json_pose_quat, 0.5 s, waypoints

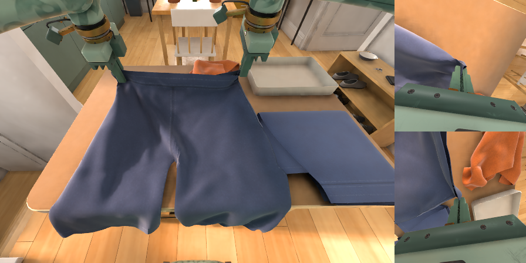R 635 -132 134, 17 0 -99, 99 0 17, 2. L 637 221 115, 18 0 -98, 98 0 18, 3. Base. Head 0 52. Camera 230 0 378, 61 0 -79, 0 -100 0
{"right": {"position": [0.635, -0.132, 0.134], "rotation": [0.059, 0.705, 0.704, 0.060], "gripper": 0.002}, "left": {"position": [0.637, 0.221, 0.115], "rotation": [0.066, 0.704, 0.704, 0.064], "gripper": 0.003}, "base": [0.000, 0.000, 0.000], "head": [0.000, 0.912]}

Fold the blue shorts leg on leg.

{"right": {"position": [0.644, -0.132, 0.131], "gripper": 0.003}, "left": {"position": [0.645, 0.222, 0.110], "rotation": [0.067, 0.704, 0.704, 0.065], "gripper": 0.001}, "head": [0.001, 0.918]}
